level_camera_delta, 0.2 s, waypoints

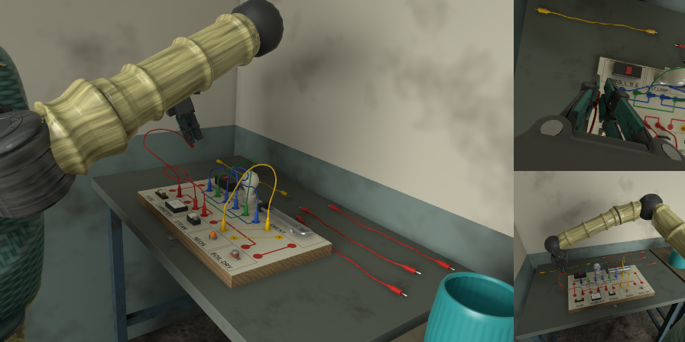R -185 375 1402, 33 92 20, 49 1 -87, 11. Base. Camera 566, 2 33 95, 100 -5 0

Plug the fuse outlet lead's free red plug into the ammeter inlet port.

R527506392480532547489 B500500500
